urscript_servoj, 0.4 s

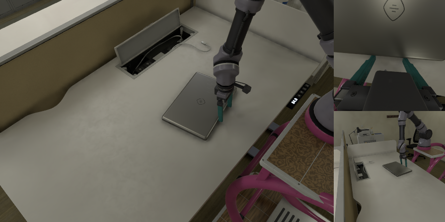R joints -5 43 11 133 -31 18 25, 568 -1 22, -15 -3 -99, 19 -98 0, 80. Camera 267 671 922, 43 -45 -79, -74 -67 -2
servoj([-0.0910, 0.7516, 0.1893, 2.3129, -0.5452, 0.3114, 0.4300])
rq_move(0)

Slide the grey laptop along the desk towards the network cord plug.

servoj([-0.0700, 0.7605, 0.2088, 2.2841, -0.6011, 0.3289, 0.4750])
